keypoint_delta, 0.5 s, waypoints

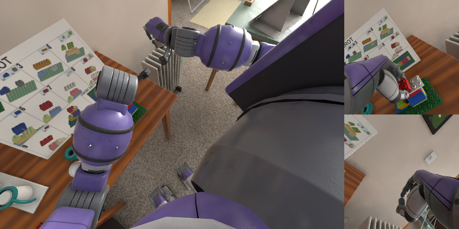R -82 374 504, -27 82 50, -60 -55 59, 0, tips 18 38 106, 19 56 108, 6 43 74, -10 40 66. L -189 420 238, 0 100 0, 81 0 -59, 25, tips 15 -26 124, 24 -66 125, 8 -66 125, -10 -43 55. Base. Head -40 66. Camera 537, 0 91 41, 100 0 0

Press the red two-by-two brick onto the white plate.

R500500500t500500500i500500500m500500500r500500500 L500495500488499509512499491t505456479i497521492m498521490r500500500 B500500500
